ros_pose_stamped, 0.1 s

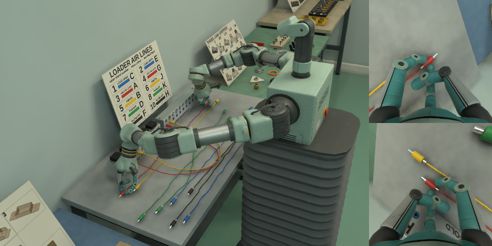R 596 -349 19, -1 -42 -91, 0 91 -42, 29, tips 0 29 103, 17 9 146, -17 9 147. L 592 427 19, 4 42 -91, 8 90 42, 21, tips 0 -29 102, 16 -8 147, -8 -4 143. Base. Camera -312 1406 1160, 43 -72 -54, -87 -49 -5
right_pose: {position: {x: 0.5963, y: -0.3491, z: 0.0191}, orientation: {x: 0.000, y: -0.976, z: 0.216, w: 0.003}}
right_gripper: {position: 0.0289}
right_thumb: {thumb_x: 0.0000, thumb_y: 0.0287, thumb_z: 0.1026}
right_index: {index_x: 0.0170, index_y: 0.0094, index_z: 0.1462}
right_middle: {middle_x: -0.0167, middle_y: 0.0095, middle_z: 0.1466}
left_pose: {position: {x: 0.5917, y: 0.4268, z: 0.0186}, orientation: {x: 0.045, y: 0.975, z: 0.216, w: 0.010}}
left_gripper: {position: 0.0211}
left_thumb: {thumb_x: 0.0000, thumb_y: -0.0287, thumb_z: 0.1023}
left_index: {index_x: 0.0158, index_y: -0.0083, index_z: 0.1466}
left_middle: {middle_x: -0.0083, middle_y: -0.0040, middle_z: 0.1430}
base: {forward: 0.0000, left: 0.0000, turn_left: 0.000}

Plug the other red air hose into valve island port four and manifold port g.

right_pose: {position: {x: 0.5964, y: -0.3489, z: 0.0193}, orientation: {x: 0.000, y: -0.976, z: 0.216, w: 0.003}}
right_gripper: {position: 0.0287}
right_thumb: {thumb_x: 0.0000, thumb_y: 0.0286, thumb_z: 0.1026}
right_index: {index_x: 0.0169, index_y: 0.0094, index_z: 0.1463}
right_middle: {middle_x: -0.0166, middle_y: 0.0095, middle_z: 0.1466}
left_pose: {position: {x: 0.5919, y: 0.4271, z: 0.0182}, orientation: {x: 0.045, y: 0.975, z: 0.216, w: 0.010}}
left_gripper: {position: 0.0040}
left_thumb: {thumb_x: 0.0000, thumb_y: -0.0286, thumb_z: 0.1024}
left_index: {index_x: 0.0032, index_y: -0.0022, index_z: 0.1408}
left_middle: {middle_x: 0.0047, middle_y: 0.0021, middle_z: 0.1340}
